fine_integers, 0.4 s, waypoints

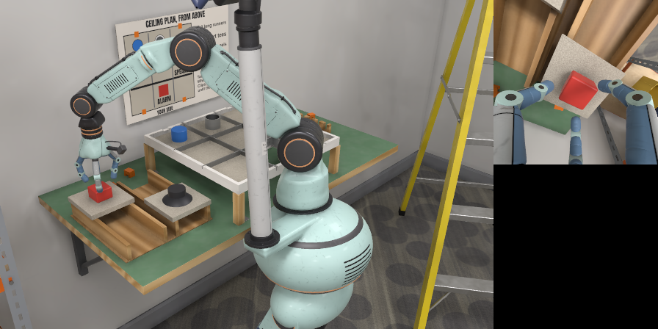R 464 354 127, 0 -1 -100, -1 100 -1, 77, tips 0 -46 147, 41 23 147, -40 23 147. Base. Camera -815 957 891, 64 -61 -47, -69 -73 0
46443,35375,12657,-96,31369,-90,7690,0,-4601,14650,4054,2333,14696,-4032,2330,14655,0,0,0

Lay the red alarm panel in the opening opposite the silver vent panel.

46455,35365,9926,-98,31362,-82,6256,0,-3820,14654,3355,1923,14700,-3437,1921,14658,-1,-3,0
